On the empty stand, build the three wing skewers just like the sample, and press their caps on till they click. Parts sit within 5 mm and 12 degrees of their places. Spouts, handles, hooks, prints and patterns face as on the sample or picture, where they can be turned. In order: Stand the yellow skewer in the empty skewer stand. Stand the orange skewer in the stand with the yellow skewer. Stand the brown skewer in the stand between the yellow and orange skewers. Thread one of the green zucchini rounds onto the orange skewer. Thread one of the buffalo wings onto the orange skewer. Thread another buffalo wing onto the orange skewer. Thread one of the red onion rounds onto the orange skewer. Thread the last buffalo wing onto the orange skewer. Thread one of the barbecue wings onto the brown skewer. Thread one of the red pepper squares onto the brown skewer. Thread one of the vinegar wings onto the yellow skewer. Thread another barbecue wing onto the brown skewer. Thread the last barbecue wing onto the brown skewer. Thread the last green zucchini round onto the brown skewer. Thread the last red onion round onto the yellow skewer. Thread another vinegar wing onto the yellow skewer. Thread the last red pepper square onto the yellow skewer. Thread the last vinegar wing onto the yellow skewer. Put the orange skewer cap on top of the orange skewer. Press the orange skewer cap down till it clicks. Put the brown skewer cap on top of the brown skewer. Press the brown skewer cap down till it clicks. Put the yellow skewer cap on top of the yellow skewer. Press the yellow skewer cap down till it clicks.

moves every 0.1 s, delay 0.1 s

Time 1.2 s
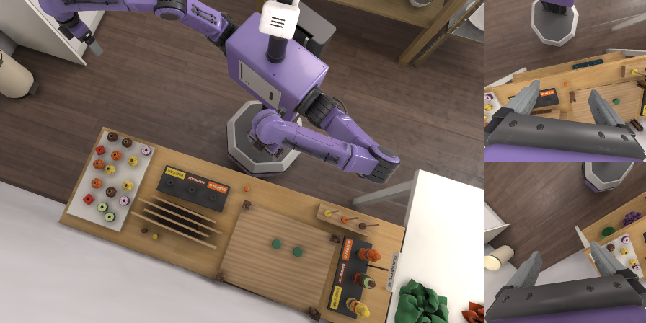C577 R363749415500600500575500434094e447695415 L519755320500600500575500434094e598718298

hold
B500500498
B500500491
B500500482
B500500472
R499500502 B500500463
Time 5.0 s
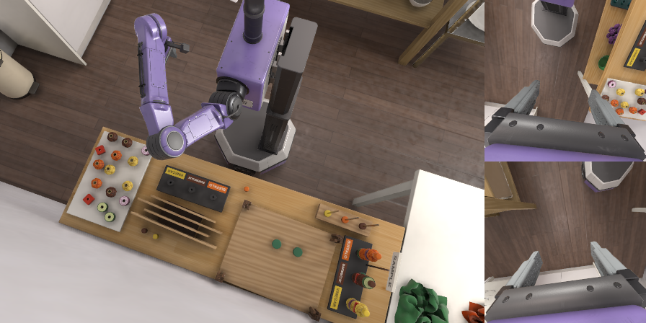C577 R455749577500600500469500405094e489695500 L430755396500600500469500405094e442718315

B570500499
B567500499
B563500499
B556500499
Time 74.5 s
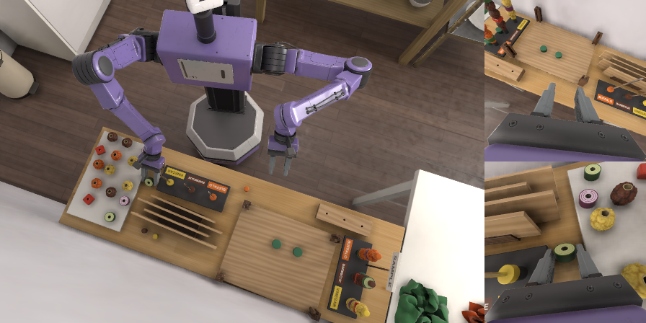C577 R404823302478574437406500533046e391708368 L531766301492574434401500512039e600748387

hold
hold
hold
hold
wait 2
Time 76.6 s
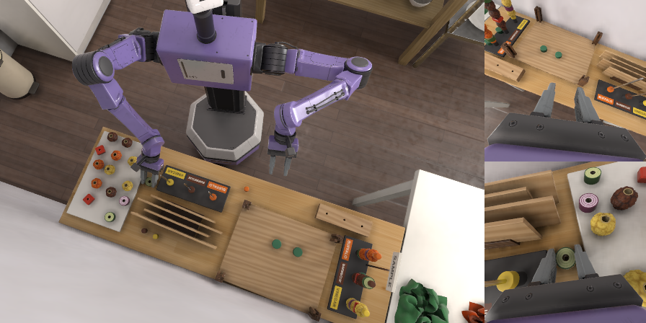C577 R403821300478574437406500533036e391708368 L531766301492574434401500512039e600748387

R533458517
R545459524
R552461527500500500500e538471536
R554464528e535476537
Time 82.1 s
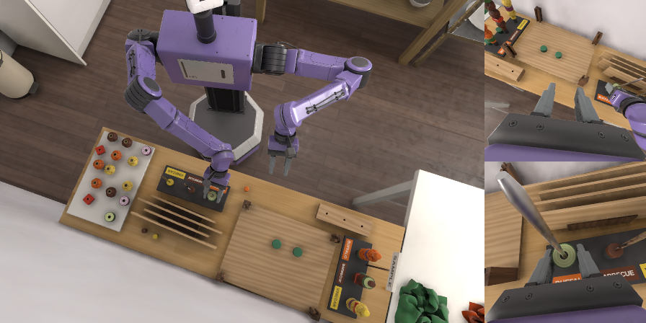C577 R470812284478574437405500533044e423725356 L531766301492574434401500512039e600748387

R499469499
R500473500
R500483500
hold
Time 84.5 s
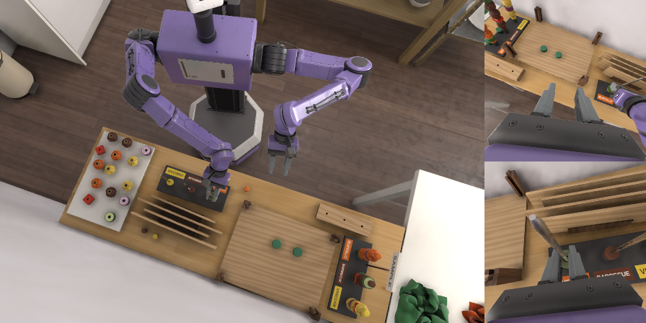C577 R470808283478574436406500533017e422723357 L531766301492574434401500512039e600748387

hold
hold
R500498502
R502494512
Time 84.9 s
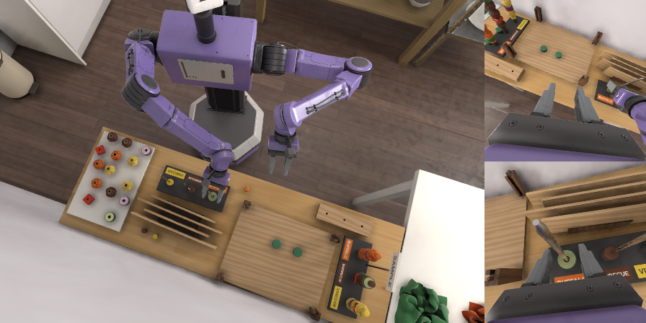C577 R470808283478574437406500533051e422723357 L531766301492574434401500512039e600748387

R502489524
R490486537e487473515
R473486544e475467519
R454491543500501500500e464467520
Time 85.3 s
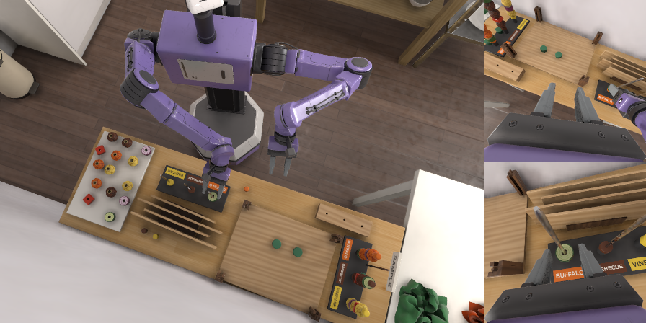C577 R470805289478574437405500533051e421718359 L531766301492574434401500512039e600748387

R442496538e458469520
R435500534e454474521
R433502532e452478522
R432502531e450482523
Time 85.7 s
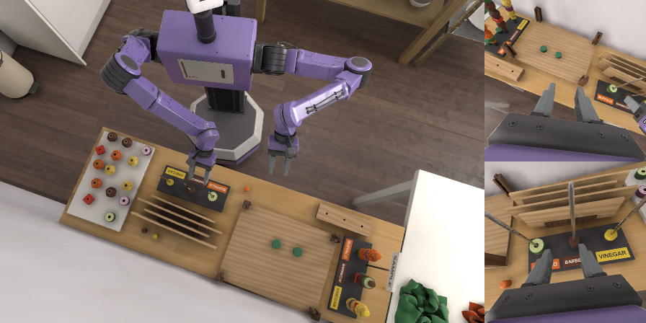C577 R454803302478574437406500533051e409708366 L531766301492574434401500512039e600748387

R431502529e449486525
R429502525e446490526
R428503520500502500500e444496528
R428502514e442501530
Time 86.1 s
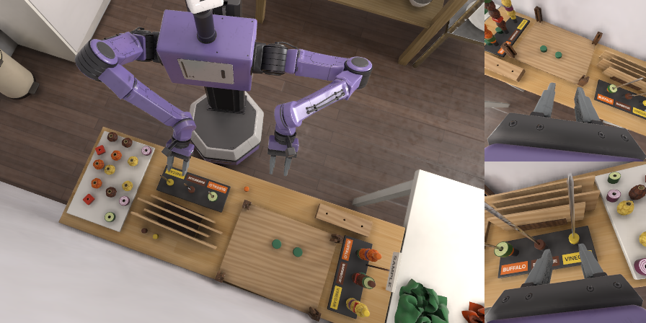C577 R433803311478574437406500533051e393703373 L531766301492574434401500512039e600748387

R427503509e441506533
R427502503e442511535
R427502497e446514536
R428502490e452517535
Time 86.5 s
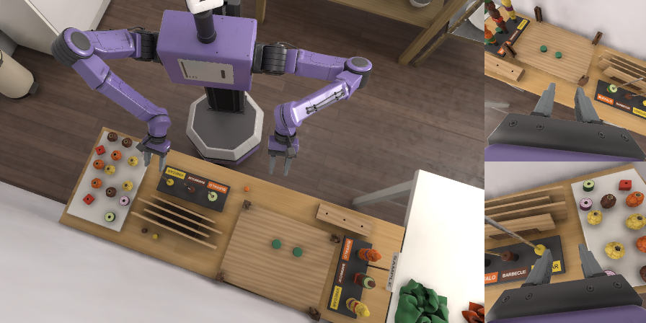C577 R410804314477574437406501534051e374704383 L531766301492574434401500512039e600748387

R429502485501501501500e459518532
R430502481
R430502478
R430501477500501500500
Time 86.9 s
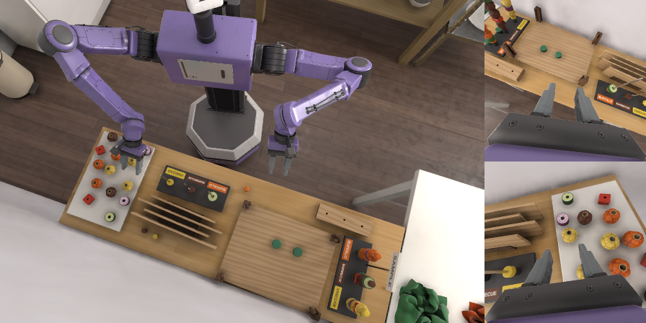C577 R387804310477575437406500535051e359709394 L531766301492574434401500512039e600748387

R430502477e482514514
R430502477e485513509
R433505479e488513503
R443512485500501501500e490515499
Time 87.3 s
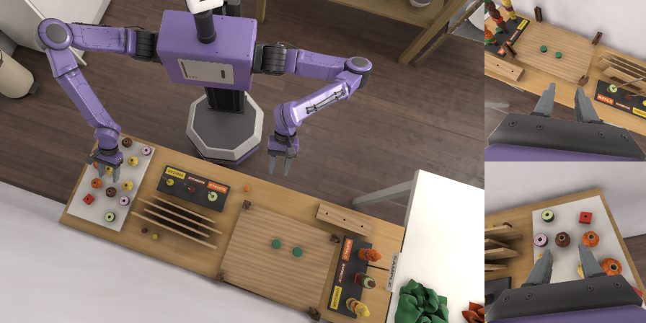C577 R365805302477575438406500535051e353714399 L531766301492574434401500512039e600748387

R457517491
R475515497
R488509499
hold
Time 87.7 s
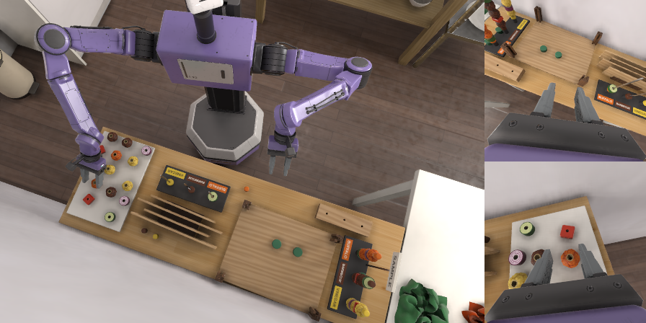C577 R349809298476575438407500536051e350718398 L531766301492574434401500512039e600748387

hold
hold
R500500500
hold
hold
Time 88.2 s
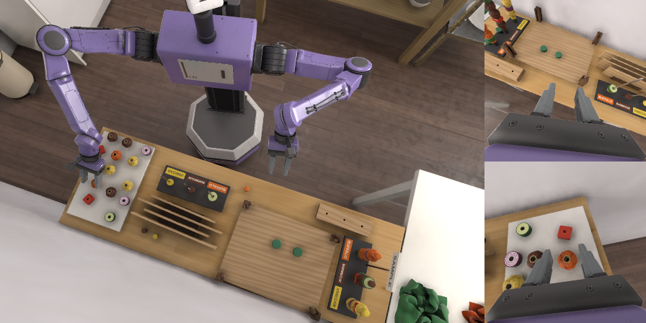C577 R348810298476575438407500536051e349719398 L531766301492574434401500512039e600748387

R500509500
R501518499
R500525499
R500526500
R500518500
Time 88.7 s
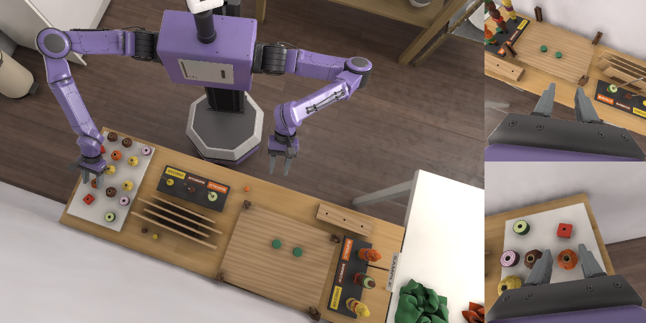C577 R349814298476575438407500536051e348722397 L531766301492574434401500512039e600748387

R500510501
hold
R500501500499500500497
R500500500499500500496
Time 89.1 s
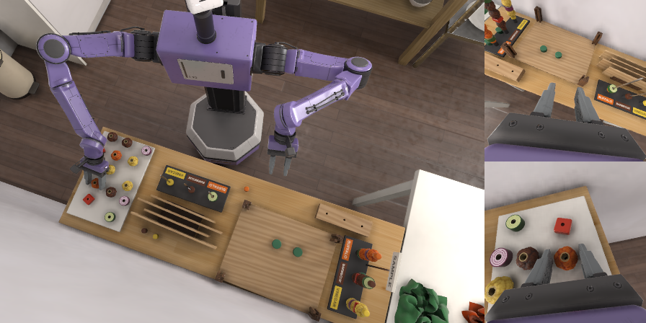C577 R348819298476575438407500536051e347725396 L531766301492574434401500512039e600748387

hold
R500500500500500500497
hold
R501500500500500500497
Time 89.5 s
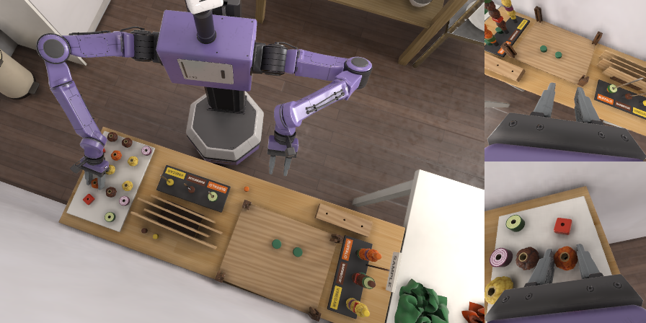C577 R348819298476574437407500536044e346726396 L531766301492574434401500512039e600748387

hold
R500500500500500500497
hold
hold
hold
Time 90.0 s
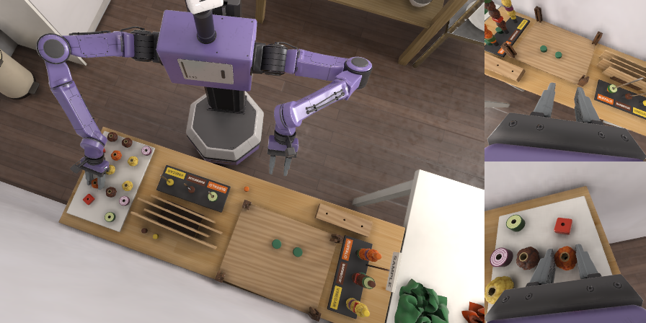C577 R349819298476574437407500536040e346726396 L531766301492574434401500512039e600748387

hold
R502487500500500500496
R507474499e508481505
R522462497e515472503
R539459496e521469498
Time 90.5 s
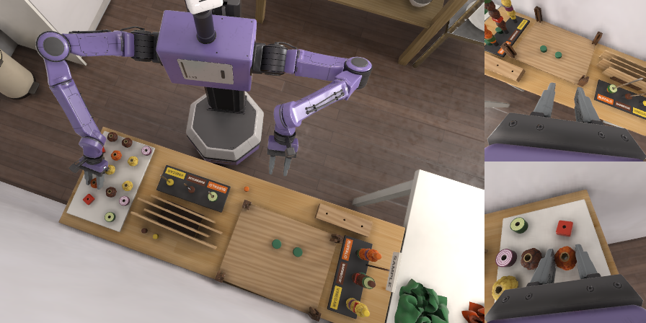C577 R349815298476574437407500536039e347724397 L531766301492574434401500512039e600748387

R553461494e525469492
R561465493500499500500
R564468492501499500506
R565469492
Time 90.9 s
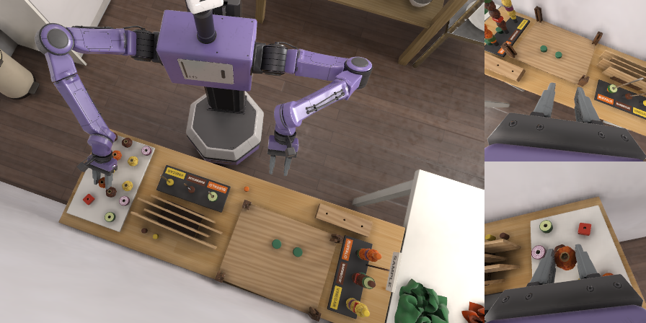C577 R365803296476574437407500536039e354714395 L531766301492574434401500512039e600748387

R565469492500499500500e536474484
R566469492e536477486
R566469493e536480487
R565469492500499499500
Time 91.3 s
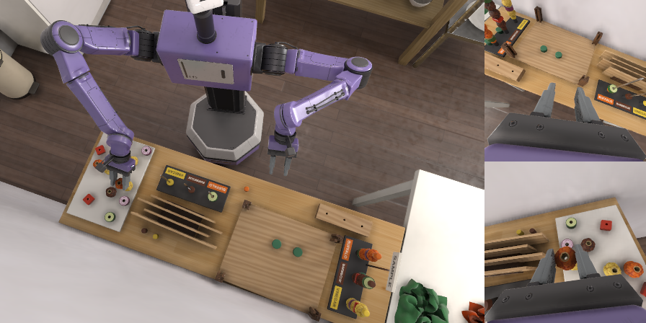C577 R386793293476574437406500535039e366705390 L531766301492574434401500512039e600748387

R565469492
R565469492
R565468492500499500500
R565469492e538490490
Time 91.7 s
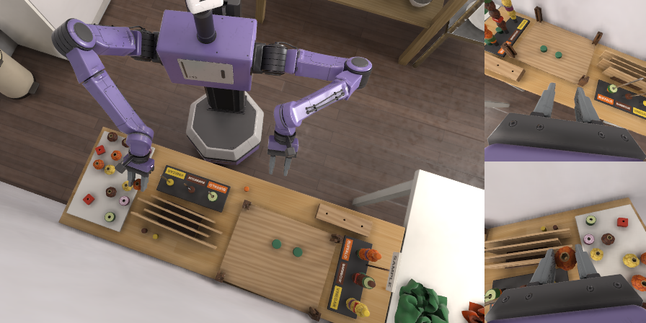C577 R407783291477574437406500535039e379699386 L531766301492574434401500512039e600748387

R566469492500498500500e537493489
R566471492e537496488
R567475492e540498487
R569480492e544501486
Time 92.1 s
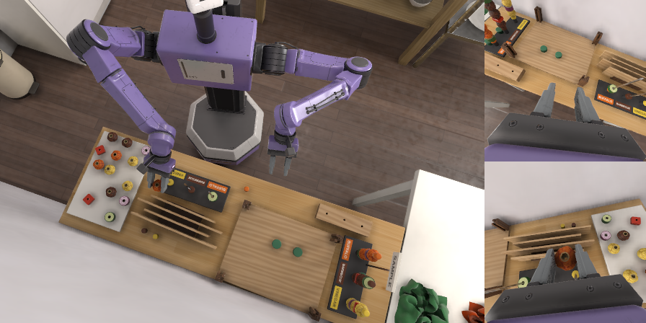C577 R428773288477574437406500533039e391696383 L531766301492574434401500512039e600748387

R571488492e547505483
R572495492
R571503492
R567507492
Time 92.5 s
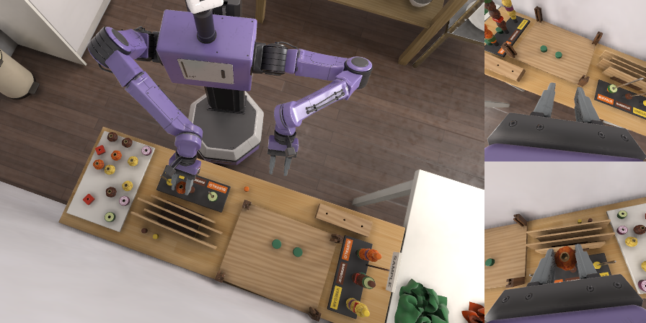C577 R450769286477574437406500533039e406697378 L531766301492574434401500512039e600748387

R557508493
R544507495
R526505497
R512502499
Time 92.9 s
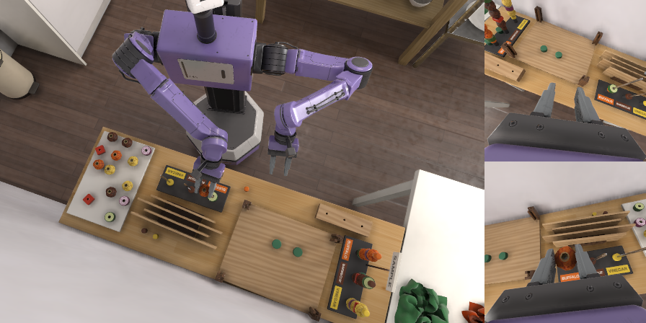C577 R468772284477574437406500533039e421702373 L531766301492574434401500512039e600748387

hold
hold
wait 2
R500505500
R499511500
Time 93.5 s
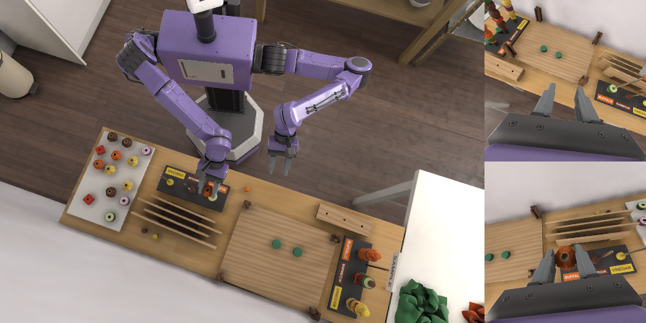C577 R470772284478574437406500533039e424704372 L531766301492574434401500512039e600748387

R499517500
R499518500
R500513500
hold
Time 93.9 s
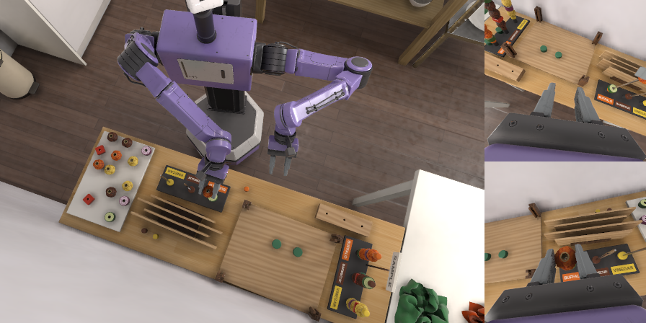C577 R470776284478574437406500533039e425705372 L531766301492574434401500512039e600748387

hold
hold
hold
hold
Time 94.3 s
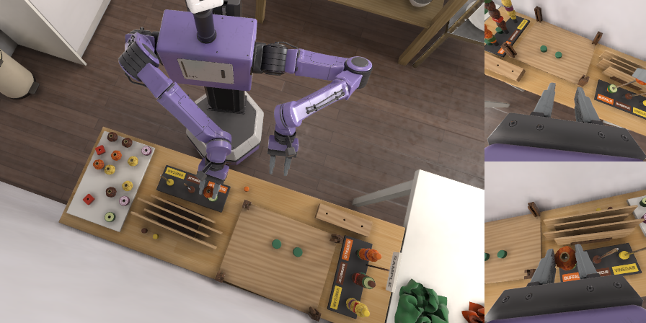C577 R470777284478574436406500533039e425705372 L531766301492574434401500512039e600748387

R500511500501500500505e498505495
R500521500e496510489
R500535500e496516484
R499546500e496521480
R499553500e497525478
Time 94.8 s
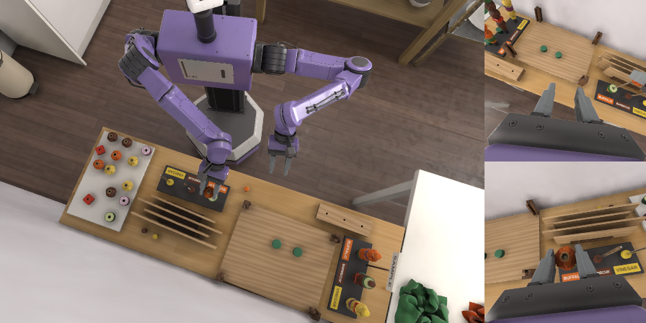C577 R470782284478574437406500533038e425707369 L531766301492574434401500512039e600748387

R500555500e497528476
R500552501e496529477
R500547501e495529478
R500538501e495525482
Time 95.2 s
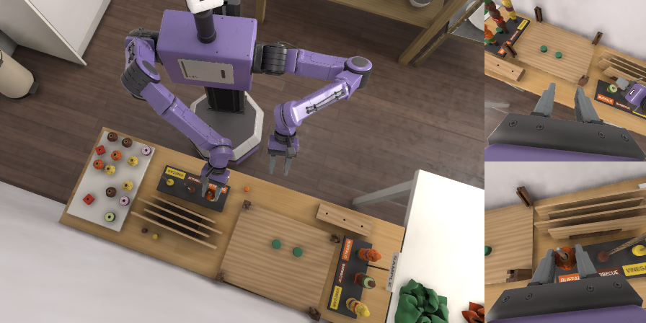C577 R470797284478574437406500533038e424715362 L531766301492574433401500512039e600748387

R500528501e495520486
R500517501
hold
hold
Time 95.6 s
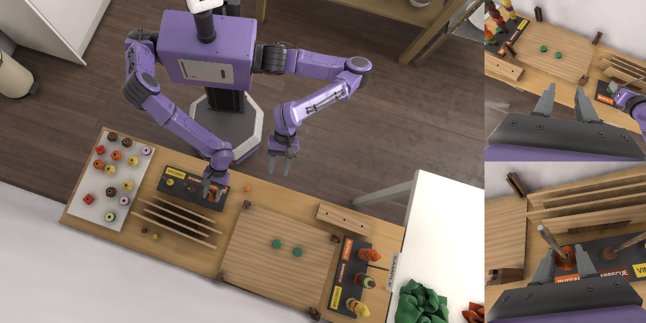C577 R470807284478574437406500533038e422722357 L531766301492574434401500512039e600748387

R500504500
hold
hold
R500500500500500500500
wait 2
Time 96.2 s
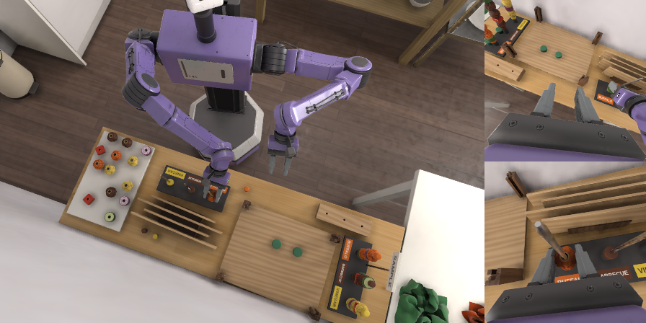C577 R470807284478574437406500533038e422722357 L531766301492574434401500512039e600748387

hold
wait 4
R500500500500500500512
hold
hold
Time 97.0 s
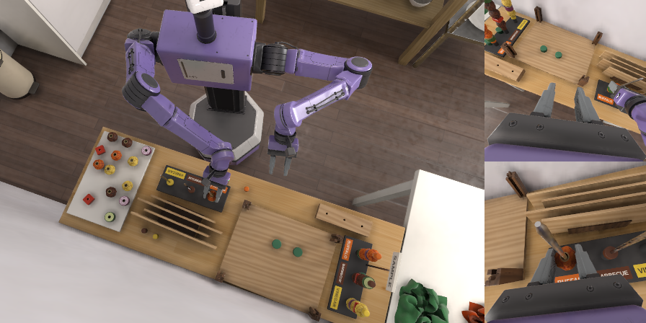C577 R470807284478574437406500533042e422722357 L531766301492574434401500512039e600748387

hold
R500498501
R501490505
R503478510
R505460516
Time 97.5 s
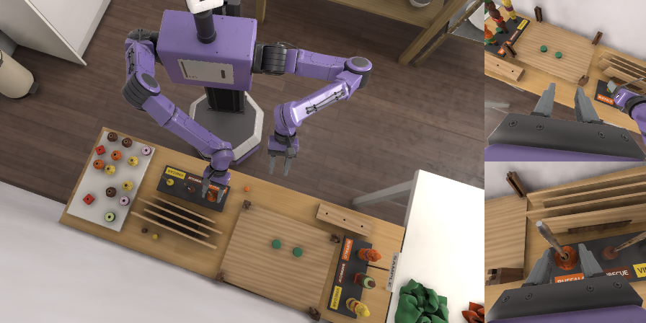C577 R470806284478574437406500533050e422721358 L531766301492574434401500512039e600748387

R507445521e489469519
R507436525e487467523
R504434527e485467525
R492441529501502500500e480467527
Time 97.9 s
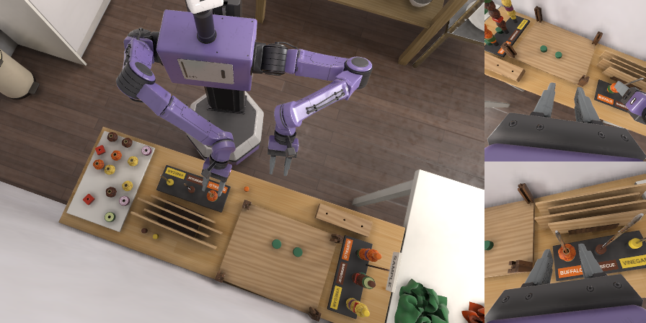C577 R472792290478574436406500533050e420713363 L531766301492574434401500512039e600748387

R476453530501504500500e474468528
R456475529501509500500e469473525
R441495526500513500500e468479523
R432511523500515500500e468484519
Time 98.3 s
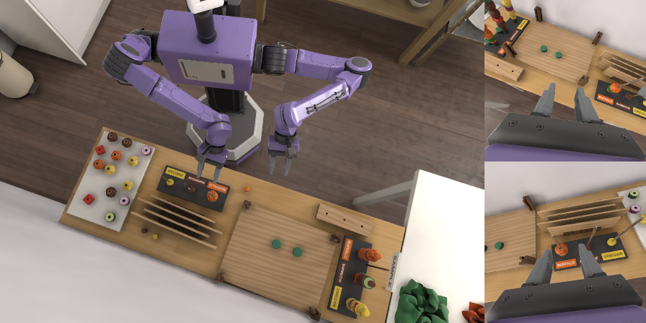C577 R467776299476574437407500536050e412703371 L531766301492574434401500512039e600748387

R429519521500515500500e468488517
R428523520501514500500e468491515
R428524521501514501500e468494514
R428524521501514501500e468496514
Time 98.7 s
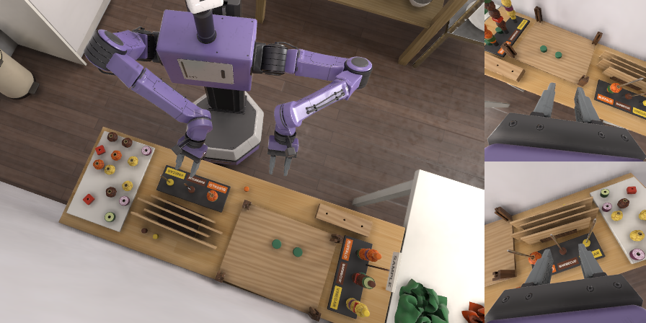C577 R446780306467574441413501550050e402698377 L531766301492574434401500512039e600748387

R428524521500515501500e469498514
R427523521500515500500
R427524521500515500500
R428523521501514500500e468502514
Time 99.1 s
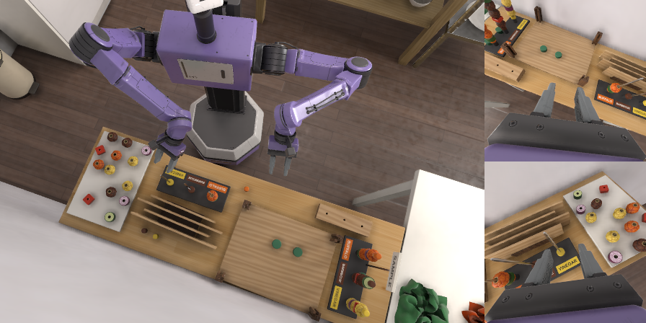C577 R423787312458574447422500562050e391697382 L531766301492574434401500512039e600748387

R428524521501514500500e468504513
R429524521501514501500e467506513
R428524522500514501500e468508514
R429524522500514501500e468510514
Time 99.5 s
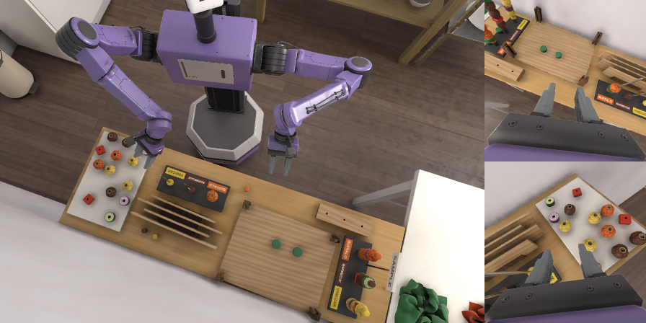C577 R400794318451575454432500573050e381698386 L531766301492574434401500512039e600748387

R430523521500514500500e468510515
R436523520500513500500e472511512
R443523518500512500500e476511509
R454525515e480512504
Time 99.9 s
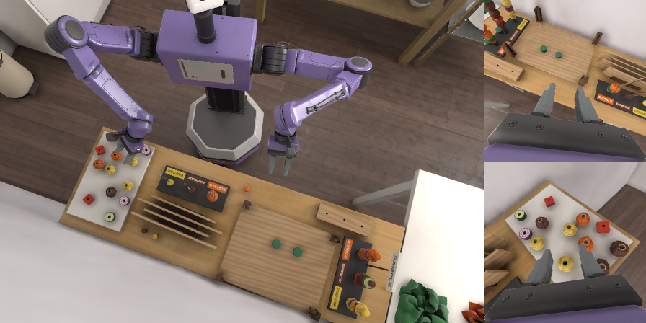C577 R378802324445575462443501582050e371701391 L531766301492574434401500512039e600748387

R466525512e484513500
R479519508e489510498
Re495506498
hold
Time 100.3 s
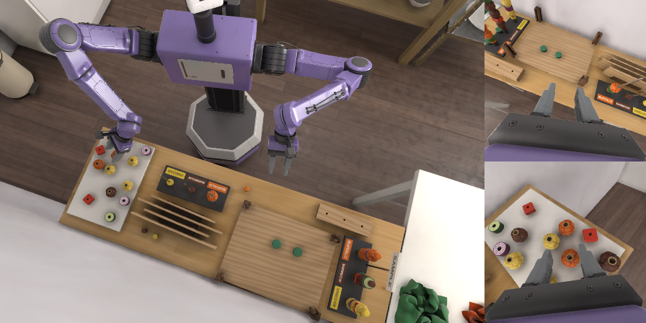C577 R366809328443575466449501586050e365705392 L531766301492574434401500512039e600748387

hold
hold
hold
R499501500
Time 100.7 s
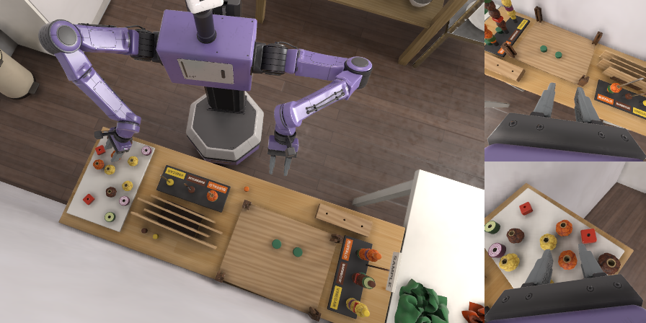C577 R365810329443574466449500586050e364705392 L531766301492574434401500512039e600748387

R500509500
R500518500
R501525500
R500526499e500514479
R500519500e499511485
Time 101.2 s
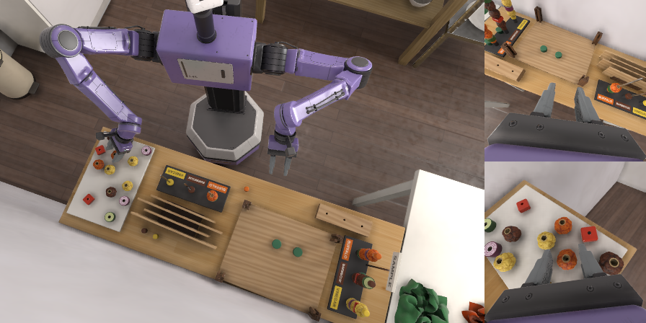C577 R365814329443574466449500586050e365707388 L531766301492574434401500512039e600748387

R500510500500500500500e498507493
hold
R500500500500500500497
R500500500500500500496
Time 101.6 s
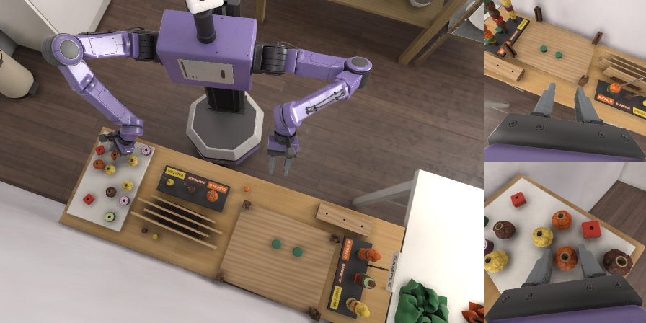C577 R365819329443574466449500586050e364710384 L531766301492574434401500512039e600748387

R500500500500500500497
hold
R500500501500500500497
hold
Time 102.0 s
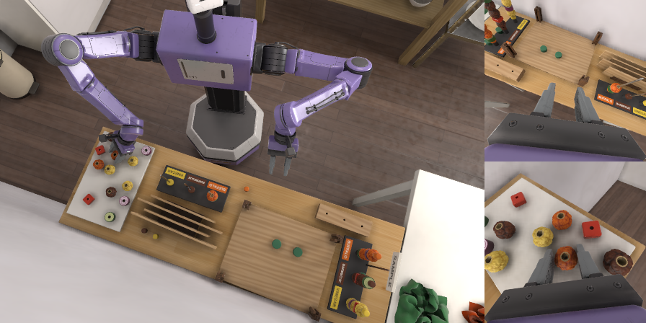C577 R365819329443574466449500586044e364710384 L531766301492574434401500512039e600748387

R500500500500500500497
hold
hold
hold
R502486500500500500495
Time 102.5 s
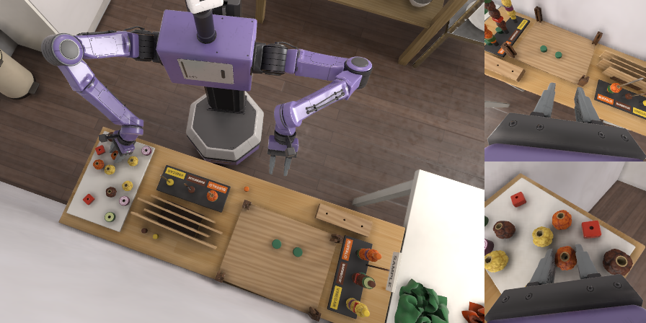C577 R365819329443574466449500586040e364710384 L531766301492574434401500512039e600748387

R507473499
R521464497500497500495e510480519
R537463495500493500505e515480513
R553467493500490501500e521482504
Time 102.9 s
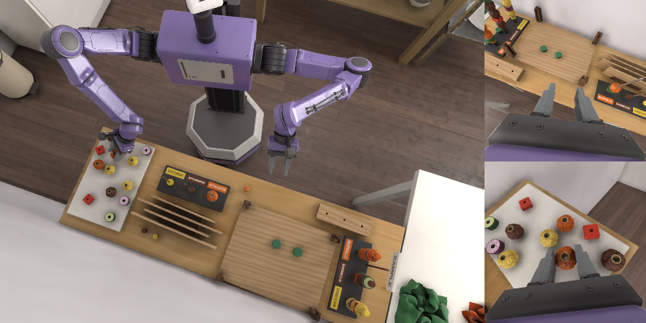C577 R368812328443575465448500585038e366706388 L531766301492574434401500512039e600748387

R563469491500488501505e527482498
R568472490500487500500e530484495
R570472490500487500500e531484494
R570472489500487499500
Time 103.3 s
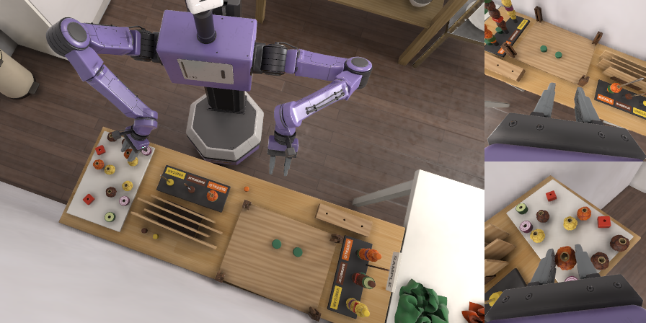C577 R388802326447574458438500578038e374701389 L531766301492574434401500512039e600748387

R570472487500486499500
R569472483500486499500
R569471480500486500500e528495490
R568471476500486500500
